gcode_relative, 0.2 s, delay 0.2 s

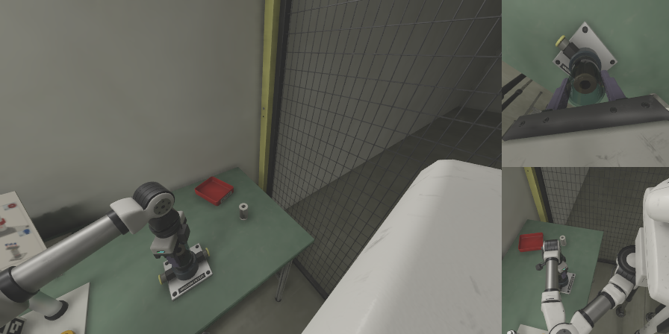R 576 -48 896, 0 -1 -100, 81 -59 0, 57. Base. Camera 239 -54 1394, 64 -50 -58, -62 -79 0

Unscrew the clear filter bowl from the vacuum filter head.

G91 G1 X0.4 Y-0.1 Z0.2 A0.1 B-0.1 C23.1 S46.6
